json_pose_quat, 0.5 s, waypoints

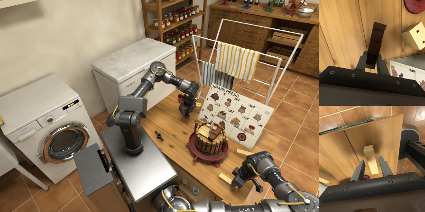R 472 -228 832, -6 20 -98, -97 -25 1, 41. L 563 305 866, 4 21 -98, 99 -13 1, 27. Base. Camera -53 -415 1825, 36 64 -68, 84 -53 -6
{"right": {"position": [0.472, -0.228, 0.832], "rotation": [0.060, -0.787, 0.608, 0.084], "gripper": 0.041}, "left": {"position": [0.563, 0.305, 0.866], "rotation": [0.065, -0.747, -0.656, -0.084], "gripper": 0.027}, "base": [0.000, 0.000, 0.000]}

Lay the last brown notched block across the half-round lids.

{"right": {"position": [0.472, -0.229, 0.833], "rotation": [0.060, -0.787, 0.608, 0.083]}, "left": {"position": [0.489, 0.224, 0.963], "rotation": [0.042, -0.906, -0.409, -0.099], "gripper": 0.000}}
